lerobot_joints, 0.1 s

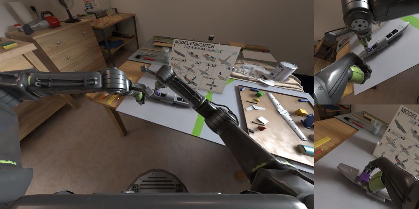R joints 60 8 -53 81 23 -87 73, 608 0 85, 6 26 -97, 95 -31 -3, 23, tips 15 27 124, 23 66 125, 6 65 126, -10 43 56, -22 42 51. L joints 98 41 -97 122 60 -69 70, 453 78 141, 0 -1 -100, -95 32 0, 0, tips 15 -41 124, 24 -49 125, 6 -50 125, -10 -41 61, -21 -40 55. Torso joints 276. Base. Head 0 49. Camera 100 1 533, 65 0 -76, 0 -100 0
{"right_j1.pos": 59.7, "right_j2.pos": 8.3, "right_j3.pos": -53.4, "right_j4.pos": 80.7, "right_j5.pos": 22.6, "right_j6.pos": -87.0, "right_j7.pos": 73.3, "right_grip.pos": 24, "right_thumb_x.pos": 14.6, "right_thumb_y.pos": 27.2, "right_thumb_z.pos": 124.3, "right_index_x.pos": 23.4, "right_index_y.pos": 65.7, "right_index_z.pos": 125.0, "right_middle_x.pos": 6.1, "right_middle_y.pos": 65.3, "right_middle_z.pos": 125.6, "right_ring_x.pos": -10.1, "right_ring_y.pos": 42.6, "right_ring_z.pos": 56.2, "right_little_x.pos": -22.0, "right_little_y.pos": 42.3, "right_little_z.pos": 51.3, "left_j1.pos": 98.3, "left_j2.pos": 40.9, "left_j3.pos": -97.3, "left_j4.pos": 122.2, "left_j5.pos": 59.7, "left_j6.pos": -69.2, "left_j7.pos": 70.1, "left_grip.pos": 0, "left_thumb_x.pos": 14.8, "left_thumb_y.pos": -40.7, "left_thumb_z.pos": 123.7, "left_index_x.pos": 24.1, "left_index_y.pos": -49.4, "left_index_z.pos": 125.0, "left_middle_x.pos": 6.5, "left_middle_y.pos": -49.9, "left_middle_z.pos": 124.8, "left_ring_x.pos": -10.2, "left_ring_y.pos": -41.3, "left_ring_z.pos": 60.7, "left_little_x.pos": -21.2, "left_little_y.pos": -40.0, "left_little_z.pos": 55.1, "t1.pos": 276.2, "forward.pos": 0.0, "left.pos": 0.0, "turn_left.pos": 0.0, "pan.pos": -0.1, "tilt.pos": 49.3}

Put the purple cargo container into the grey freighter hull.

{"right_j1.pos": 58.5, "right_j2.pos": 9.2, "right_j3.pos": -52.2, "right_j4.pos": 81.9, "right_j5.pos": 23.0, "right_j6.pos": -85.4, "right_j7.pos": 73.8, "right_grip.pos": 8, "right_thumb_x.pos": 15.4, "right_thumb_y.pos": 41.2, "right_thumb_z.pos": 120.9, "right_index_x.pos": 22.4, "right_index_y.pos": 59.3, "right_index_z.pos": 123.1, "right_middle_x.pos": 6.1, "right_middle_y.pos": 57.4, "right_middle_z.pos": 123.2, "right_ring_x.pos": -10.5, "right_ring_y.pos": 42.0, "right_ring_z.pos": 56.8, "right_little_x.pos": -21.6, "right_little_y.pos": 42.3, "right_little_z.pos": 51.2, "left_j1.pos": 98.3, "left_j2.pos": 40.9, "left_j3.pos": -97.3, "left_j4.pos": 122.2, "left_j5.pos": 59.7, "left_j6.pos": -69.3, "left_j7.pos": 70.1, "left_grip.pos": 0, "left_thumb_x.pos": 15.0, "left_thumb_y.pos": -44.3, "left_thumb_z.pos": 122.5, "left_index_x.pos": 22.7, "left_index_y.pos": -47.2, "left_index_z.pos": 124.4, "left_middle_x.pos": 6.3, "left_middle_y.pos": -48.3, "left_middle_z.pos": 124.1, "left_ring_x.pos": -10.4, "left_ring_y.pos": -41.6, "left_ring_z.pos": 60.7, "left_little_x.pos": -21.0, "left_little_y.pos": -39.5, "left_little_z.pos": 55.1, "t1.pos": 276.2, "forward.pos": 0.1, "left.pos": -0.1, "turn_left.pos": 0.0, "pan.pos": -0.1, "tilt.pos": 49.3}
